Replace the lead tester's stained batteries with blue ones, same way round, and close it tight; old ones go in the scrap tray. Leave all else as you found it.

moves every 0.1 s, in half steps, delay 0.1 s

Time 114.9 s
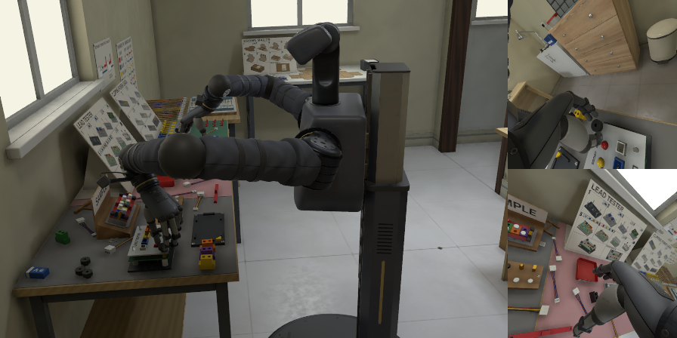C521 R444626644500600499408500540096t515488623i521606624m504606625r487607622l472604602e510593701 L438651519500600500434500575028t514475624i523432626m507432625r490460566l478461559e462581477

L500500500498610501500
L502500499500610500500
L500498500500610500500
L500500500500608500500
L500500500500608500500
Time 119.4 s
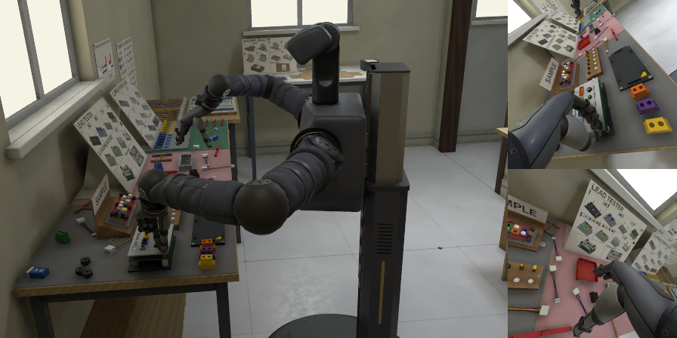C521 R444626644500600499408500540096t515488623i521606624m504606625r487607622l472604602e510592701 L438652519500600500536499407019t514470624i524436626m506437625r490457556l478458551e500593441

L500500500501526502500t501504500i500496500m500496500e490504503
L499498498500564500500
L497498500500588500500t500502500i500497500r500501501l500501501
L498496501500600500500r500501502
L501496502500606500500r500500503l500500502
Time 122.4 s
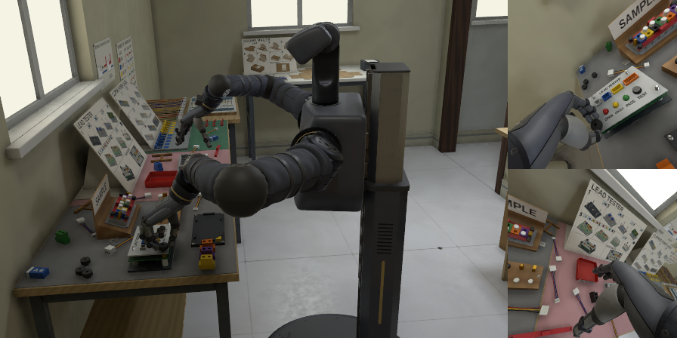C521 R444626644500600499408500540096t515488623i521606624m504606625r487607622l472604602e510592701 L438652519500600499600500507019t515471625i524436625m507437625r490460566l478461559e491587446

L500500500t501492498i499504499m500505499r500500497
L500500500500484500500r500500497l501500497e485504507
L500500500500444500500r500500497
L500502500502406499500r500500497l500500498
L498500501500392500500t501492498r500500497l500500498
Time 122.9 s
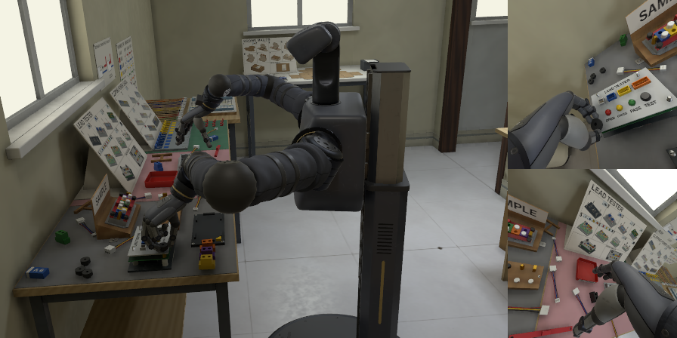C521 R444626643500600500408500540096t515488623i521606624m504606625r487607622l472604602e510592701 L438652518500600500594500535018t515470624i524436625m506439625r490460561l479461555e486587449

L500500500499390498500t501490498i499505499l500499498e417474588
L500500500499390498500t502489497m500505498r500499498l500499498e433474583
L500500500499390498500t503488497e450466577
L499500498499388498500r500499499l500499499e462476564
L499500498499388498500r499499499l500499499e472486548
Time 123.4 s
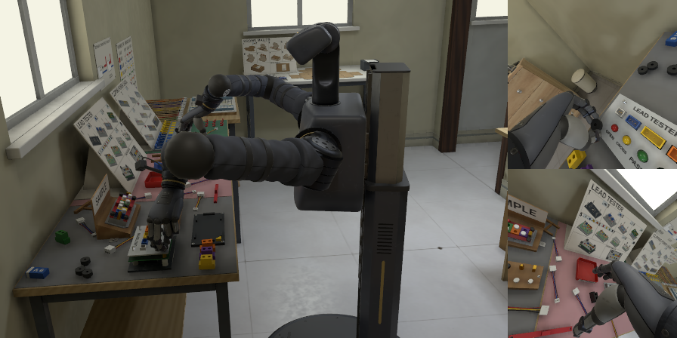C521 R444626644500600499408500540096t515488623i521606624m504606625r487607622l472604602e510592701 L438652519500600501527499596017t514470624i524437625m507439625r490459558l479460552e467579471

L499500498500390500500e482488535
L499502498500390500500
L499500498500388500500m499505498r500499499l500499499
L497500497502388499500e504514486
L497502497503388500500
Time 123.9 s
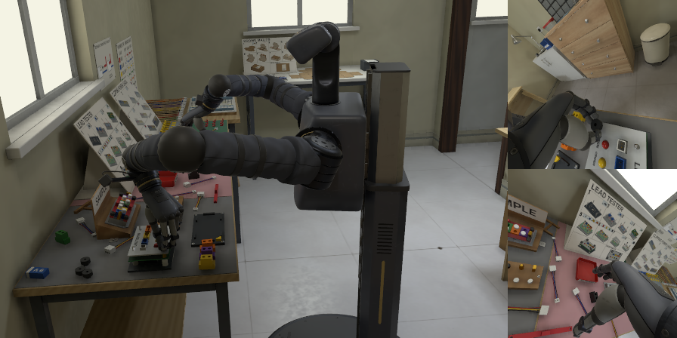C521 R444626644500600499408500540096t515488623i521606624m504606625r487607622l472604602e510592701 L438651519500600499430500572017t514470624i524437625m506439625r490458557l478459551e462578478

L500500497501388502500
L500500497501390502500
L499502496503390500500
L500500497503388500500
L500500497503388500500
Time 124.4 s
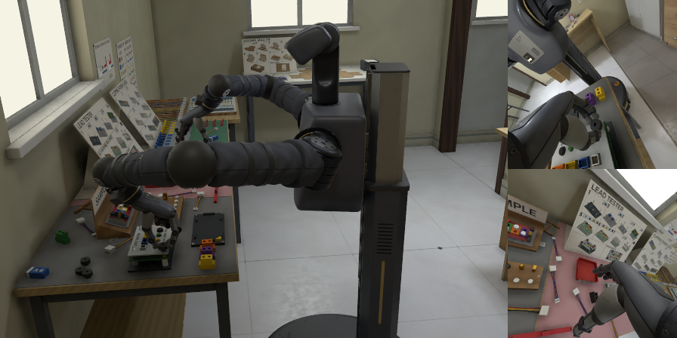C521 R444626644500600499408500540096t515488623i521606624m504606625r487607622l472604602e510593701 L438652519500600499406500466017t514470624i523437625m506439625r490458556l478458551e468582467

L500502497501388502500e572526423
L500502497501388502500
L500502497501388502500
L500500497501392502500
L500500497503402503500
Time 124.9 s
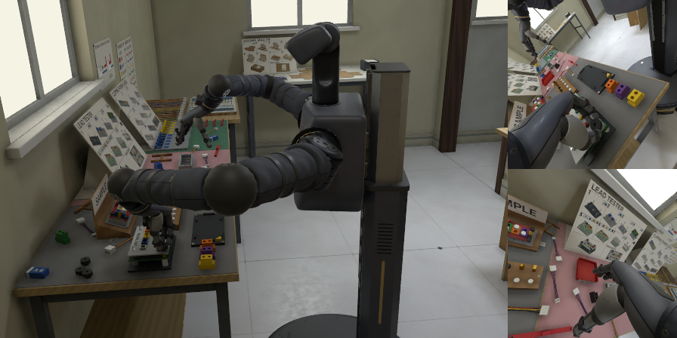C521 R444626644500600499408500540096t515488623i521606624m504606625r487607622l472604602e510592701 L437652519501600498472499404017t514470624i523437625m506439625r490458556l478458551e487588449

L502502499503410503500
L502496499503436503500t502490497i499506498r500499500e545528476
L502488499501472502500
L500490500
hold
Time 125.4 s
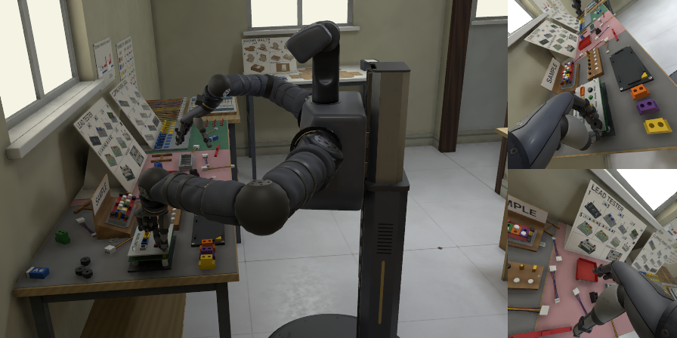C521 R444626644500600499408500540096t515488623i521606624m504606625r487607622l472604602e510592701 L438650519500600500537499407017t515469624i524436625m506439625r490457556l478458551e500593441

Lt501491498m500504499
Lt501493498i499504498m500503499
hold
L499484498500504500500
L497464500500512500500i500505499
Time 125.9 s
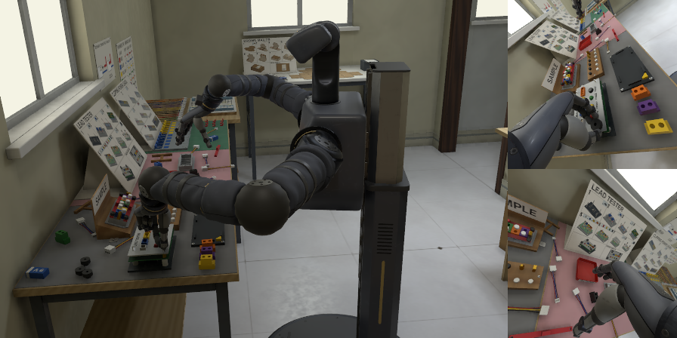C521 R444626644500600499408500540096t515488623i521606624m504606625r487607622l472604602e510592701 L437650519500600500537500407017t515470624i523436625m506439625r490457556l478458551e500593441

L489464499500536500500
L480482498500566500500
L472498497500588500500
L466502497500600500500t500491498
L466500497500606500500t500490497i499506498m500504498e403480574
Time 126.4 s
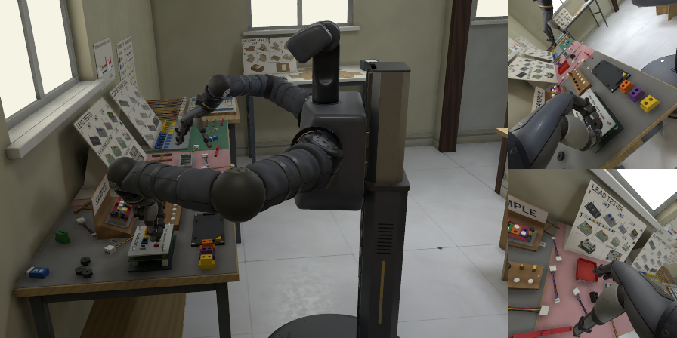C521 R444626644500600499408500540096t515488623i521606624m504606625r487607622l472604602e510592701 L433644518500600500483500402017t515470624i524437625m506439625r490457556l478458551e490589446

L467500498500606500500t500489497
L467498498500606500500
L469500497498606501500
L468502495498606501500
L466502497497606500500e447488587
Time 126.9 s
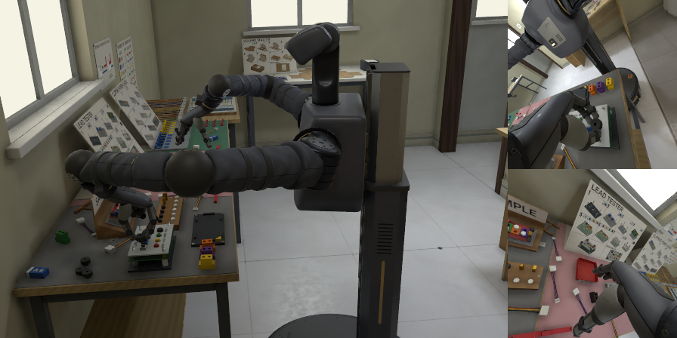C521 R444626644500600499408500540096t515488623i521606624m504606625r487607622l472604602e510592701 L424644517500600501408500462017t514469624i524437625m506439625r490457556l478458551e466587468

L466500497496606501500e461474581
L468498495497608503500e476458571
L468500495497608503500e486462555
L468500493497606503500e494472533
L468500493498606501500e503476513
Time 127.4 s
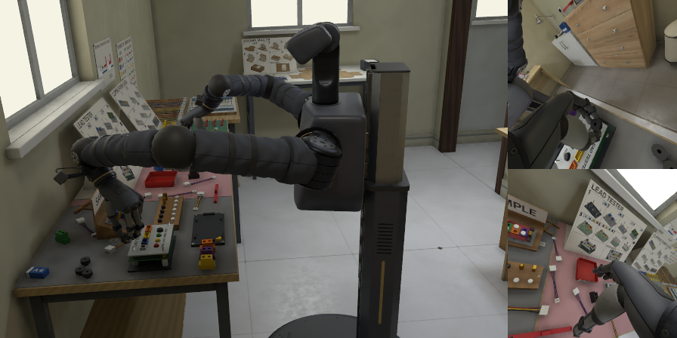C521 R444626644500600499408500540096t515488623i521606624m504606625r487607622l472604602e510592701 L415644517501600501418500558017t514469624i524437625m506439625r490457556l478458551e457580488

L467498494500606503500
L467498494498608504500
L467498494498608504500
L467500494500606503500
L467500494500606503500
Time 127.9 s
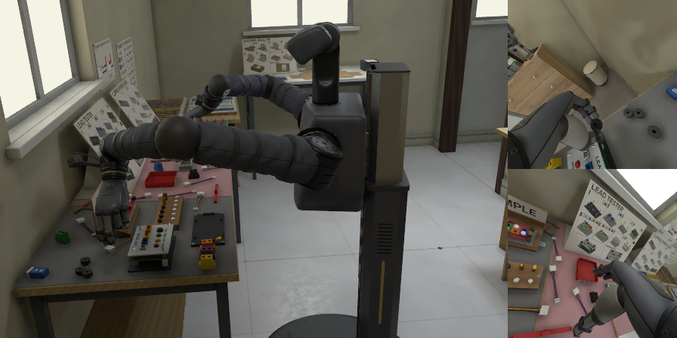C521 R444626644500600499408500540096t515488623i521606624m504606625r487607622l472604602e510592701 L406644515501600500505500600017t514469624i524437625m506439625r490457556l478458551e459575486

L468504495500606503500
L469512497501602502500
L476534496501576502500
L487564497500542503500
L494574499501518504500e496548483
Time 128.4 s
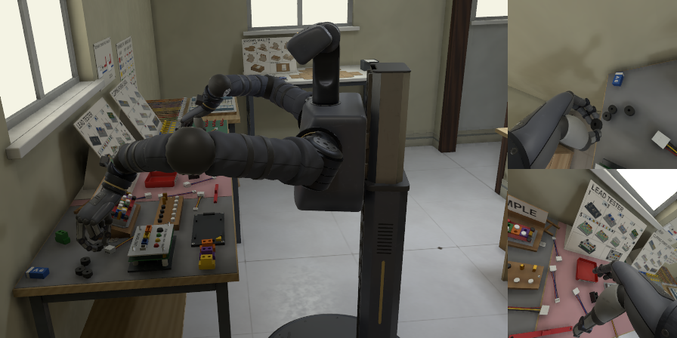C521 R444626643500600499408500540096t515488623i521606624m504606625r487607622l472604602e510592701 L399650514501600499577500564017t514469624i524437625m506439625r490457556l478458551e467577471

L498564501e492548491
L500546500501500502500t502492498i498505499m501504499
L500532500t502494499i498504499m501503499
L500518500t501497500i499502500m500502500
L500508500t499500500i501500500m499500500
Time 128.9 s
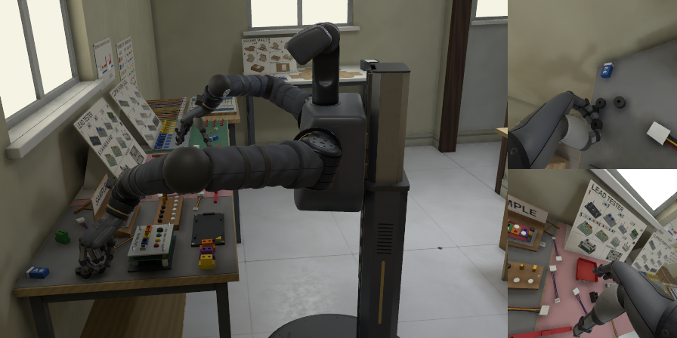C521 R444626644500600499408500540096t515488623i521606624m504606625r487607622l472604602e510593701 L398664514500600500580500560018t515470624i523436625m507439625r490457556l478458551e465586470

Lt499501500i501499500m499498500
Lt499502499i501497499m500497499
Lt500503500i500496500m500496500
Lt500502500i500497500m500497500
Lt500502500i500499500m500496500r500502502l500501501
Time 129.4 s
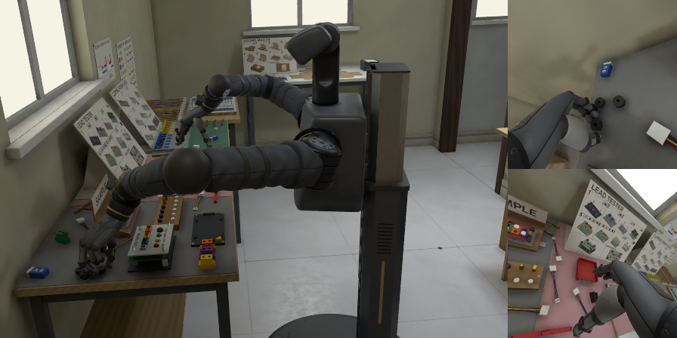C521 R444626644500600499408500540096t515488623i521606624m504606625r487607622l472604602e510593701 L398664514500600500580500560023t514473624i525434625m506436625r490457556l478458551e465587470

Lr500502504
L500496500i499500500l501502505
L500476500t501500500l501501504
L500452500t501500500r500499504
L503434500r500500504l501502503
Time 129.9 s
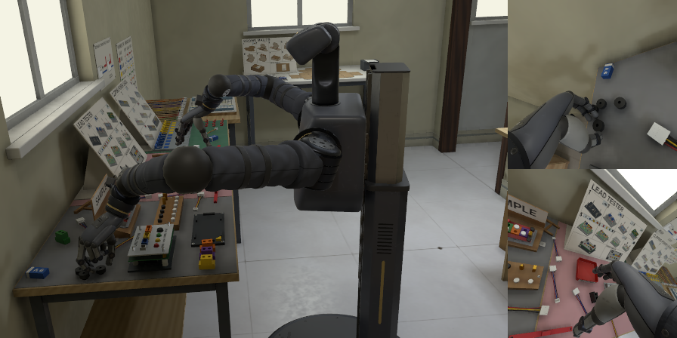C521 R444626644500600499408500540096t515488623i521606624m504606625r487607622l472604602e510593701 L398661514500600500580500560027t515474624i524432625m506432625r490459560l479460555e465586470

L503428500r500500503
L500436500i500499500r500500502l500501502
L500450500r500500502l500500501
L500472500
Lr500501501l500499501
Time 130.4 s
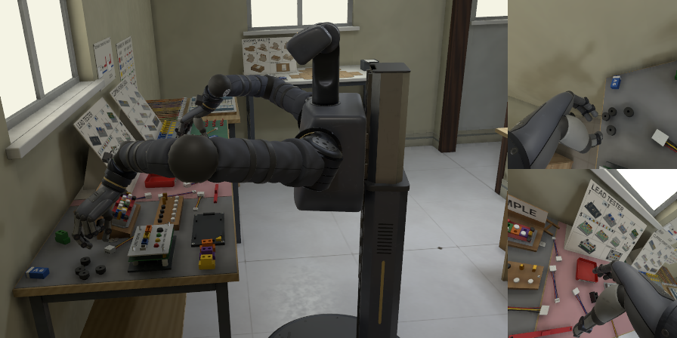C521 R444626644500600499408500540096t515488623i521606624m504606625r487607622l472604602e510593701 L398645514500600500580500560028t515474624i524432625m506432625r490459565l479462558e469580468

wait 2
Lt500501500i500498501m501500500
Lt500509502i499489503m500507496
Lt500522502i496476502m499521478
Lt500531500i494470499m499523462
Lt500528497i494475496m499512461
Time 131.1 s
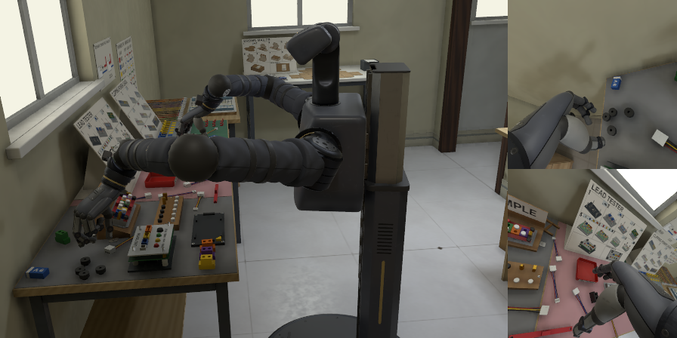C521 R444626644500600499408500540096t515488623i521606624m504606625r487607622l472604602e510593701 L398644514500600500580500560044t515489626i521413628m506448610r490460566l479461559e469579468

Li495487496m501504477
Lt500508498m501501488
Lm501501494
hold
hold
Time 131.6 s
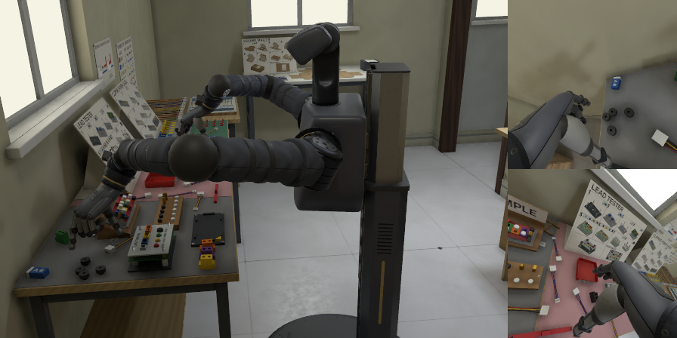C521 R444626644500600499408500540096t515488623i521606624m504606625r487607622l472604602e510593701 L398644514500600500580500560072t515512623i515395624m506456575r490460566l479461559e469579468

hold
Ri499500500m500493500r500499500
Ri497500500m500467494r500480501l501492504
Ri495500500m501445473r501448487l503463506
Ri495500500m502450457r502438457l507439486
Rm502473461r502459447l506447460
Rr502487462l504474456
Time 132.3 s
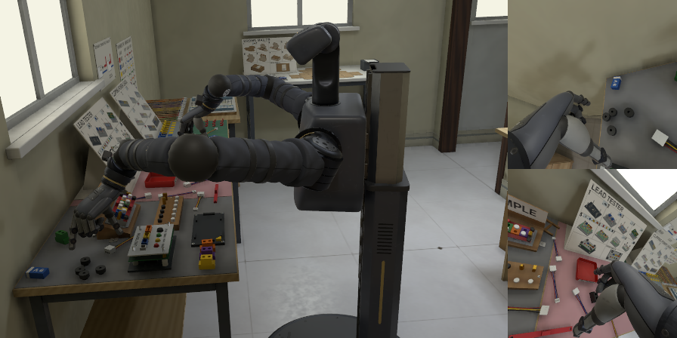C521 R444626644500600499408500540075t515488623i516605624m505552599r488553606l475564607e510593701 L398644514500600500580500560072t515512623i515395624m506456574r490460566l479461559e469579468

Rm500497492r501499488l500497474
Rm500499495r500500498l500500492
Rm500500496r500500497l501500495
hold
Rl501500498
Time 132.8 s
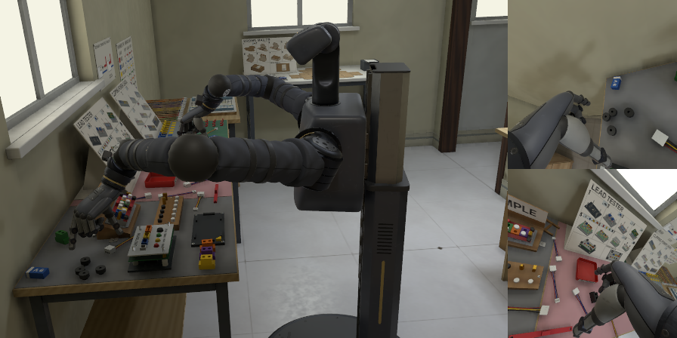C521 R444626644500600499408500540071t515488623i515605624m506543575r490540569l479538562e510593701 L398644514500600500580500560072t515512623i515395624m506456574r490460566l479461559e469579468

R500500497t500503501i500492502l500501499 Lt500497501i500508502
R495500478497496503500t500511502i500483502 L507500496504504502500t500489502i500518502
R489500452493492504500t500511501i500484501 L517500496507510505500t500489501i500517501
R485498425490488503500t500512500i500489500 L526500494509514505500t500487500i500512500
R480500406488484505500t500510500i500490500 L531500493509516505500t500490500i500511500
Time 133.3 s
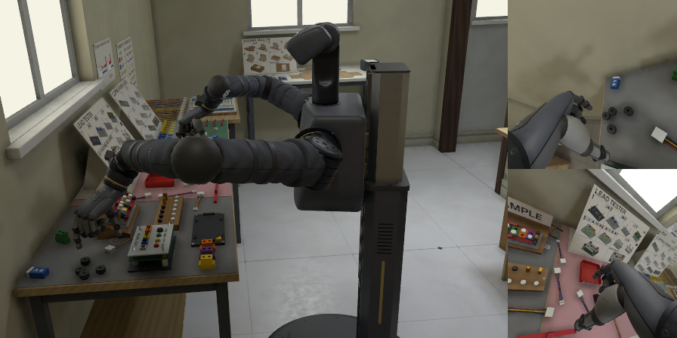C521 R442626639499600497407500537054t515497625i515590626m506543574r490540566l479539560e507593700 L400644514498600502582500558055t515503625i515411626m506456574r490460566l479461559e471580465

R476502395485480504500t500511500i500490500 L535500492511518507500t500489500i500505500
R476500388483480504500t500512500i500496500e439496451 L538500492514520507500t500488500i500505500
R475498384481480505500t500501500i500499500 L542500491516522507500t500498500
R473500382481480505500t500513499i501484498m500500499r500500498l500500499 L545500489518524509500t500496500i500508500m500500498r500500499l500500499
R473502382481480502500t500500499i500498500m501500500r500500499l500499500 L548500489519526508500i500502500m500500499r500500501l500500501
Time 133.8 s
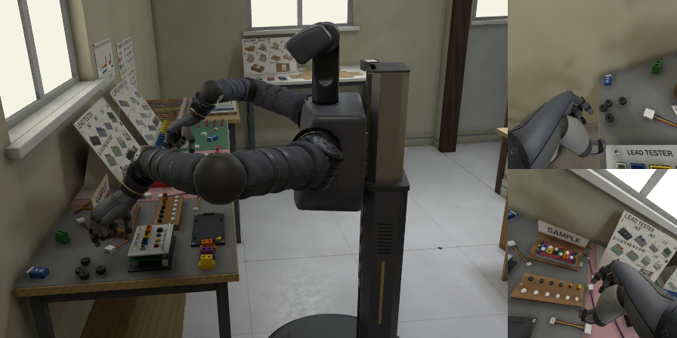C521 R436626609497598483402500520035t515512625i515580626m506543574r490540566l479539560e490592688 L410644513493599514591500542035t515488625i515420625m506456574r490460566l479461559e484585451

R472500383481480502500t500503500m500500501 L549500491519528505500m500500501r500500501
R473500385481478502500t500499500m500500501r500500501l500500501 L548502492519528505500t500499500i500499500m500500501
R474506387481478502500i500502500 L542502491518524503500t500498500i500499500
R475526391481482502500 L538502492517522502500
R477552402484484500500 L532504495514520501500
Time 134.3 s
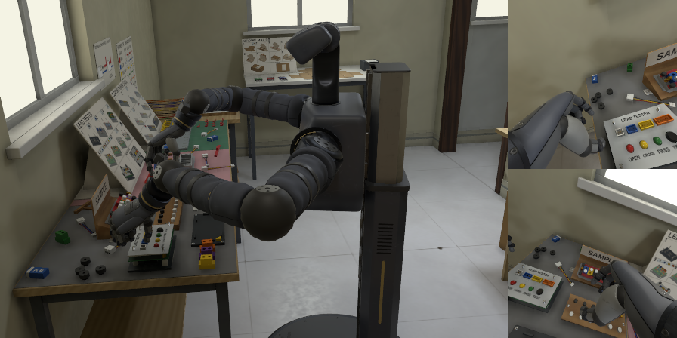C521 R429626576501594466400501500030t515516624i515578626m506543575r490540566l479539560e476596670 L422644511494594533598500518031t515486625i515423625m506456574r490460566l478461560e504596439

R484574433489490499500 L524512498511514501500
R491584464493494501500 L517518502508508501500
R497576487 L509518505504504499500
R502558496 L504516507
R502534499 L501510504
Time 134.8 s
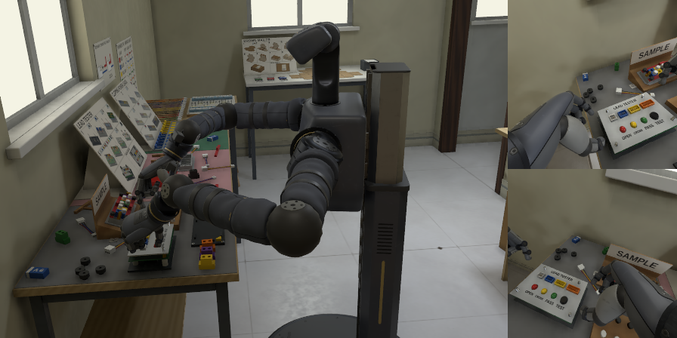C521 R425644560504591458400501491029t515516624i515577625m506543575r490540566l478539560e471609660 L429647511497591542600500507030t515484625i515422625m506456574r490460566l478461560e513601436

hold
hold
L500500500
R500502503 L500502500
R500520500 L500520500500502500500
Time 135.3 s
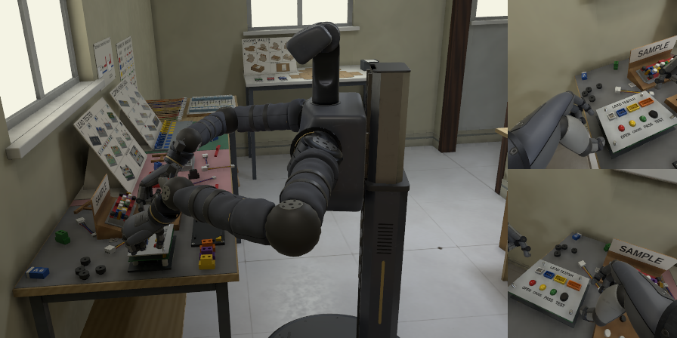C521 R425649559504591458400500491029t515516624i515577625m506543575r490540566l478539560e471612660 L429649511497591542600500507030t515484625i515422625m506456574r490460566l478461560e513601436

R500540500 L500540503
R500542500 L500542503
R500536500 L500536503
R502530499 L500530503
R502526496 L501524504
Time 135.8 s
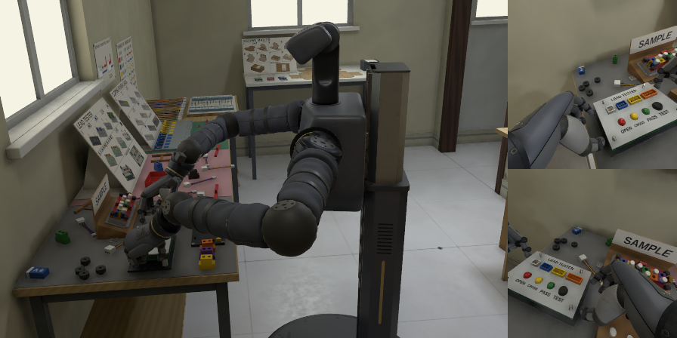C521 R425658559504591458400500491029t515516624i515577625m506543575r490540566l478539560e472616660 L429658512498591542600500506030t515484625i515422625m506456574r490460566l478461560e512601437

R499514493 L501516507
R501504492 L499506508
R501500492 L500500510
R501500492 L500498510
R502500493
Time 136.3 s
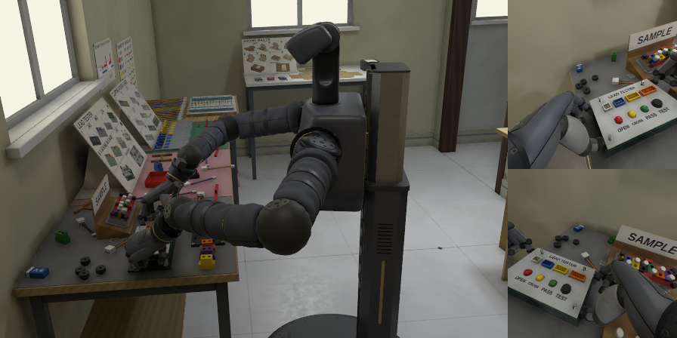C521 R425661558504591458400500491029t515516624i515577625m506543575r490540566l478539560e472618658 L428661514498591542600500506030t515484625i515422625m506456574r490460566l478461560e509601437

L499500506
hold
Lt502500500
Ri501501500
Rt502500501
Lt503500500
Rt503500500
Rt503500500 Li501499500
Lt503500500
hold
R501496494t503500500 L501496504
R501490494 L501490504
